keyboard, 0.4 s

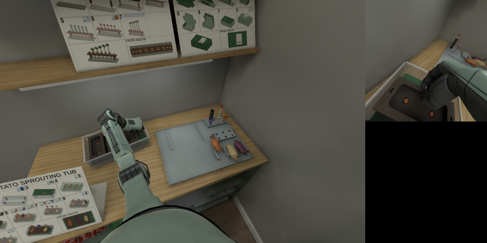R -319 716 616, -19 96 18, 88 9 47, 11, tips 19 40 149, 31 70 150, 7 71 150, -13 52 67. Base. Camera 798, 0 71 70, 100 0 0

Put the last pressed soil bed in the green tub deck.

> z10 thumb 0 -7 0 index 0 6 0 middle 0 7 0 ring 0 -1 4
